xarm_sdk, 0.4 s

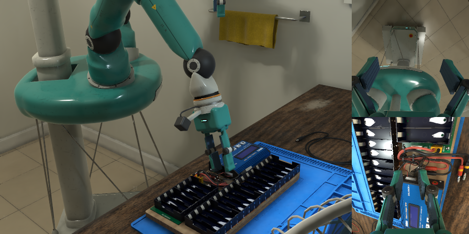R 366 -659 63, 17 -31 -93, -69 63 -34, 26. L 434 -63 290, 0 0 -100, 0 -100 0, 96. Camera 264 -1489 559, 0 91 -41, 100 -3 -6
right.set_servo_cartesian([365.6, -659.4, 62.8, -160.0, -6.4, -134.7])
right.set_gripper_position(229)
left.set_servo_cartesian([434.3, -62.8, 290.1, 179.9, 0.0, 0.0])
left.set_gripper_position(850)

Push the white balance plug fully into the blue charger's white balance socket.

right.set_servo_cartesian([348.6, -644.9, 123.7, -160.1, -6.3, -134.8])
left.set_servo_cartesian([434.3, -62.7, 290.1, 179.8, 0.0, 0.0])
